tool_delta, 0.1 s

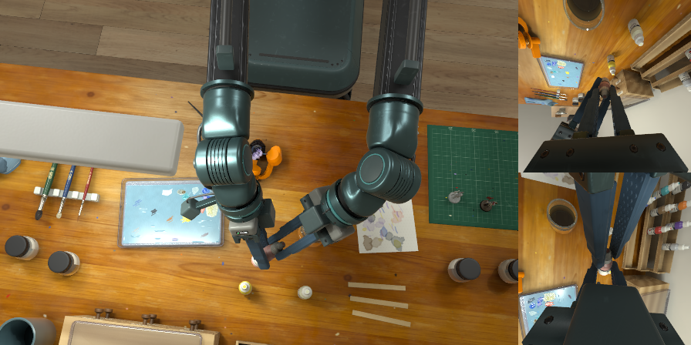R 7 812 91, 23 87 -43, -9 -42 -90, 23. L 32 783 102, -59 75 -30, 43 -2 -90, 18. Camera 955, 0 96 28, 100 0 0

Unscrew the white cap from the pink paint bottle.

R499501500500500500477 L501499500500500440482
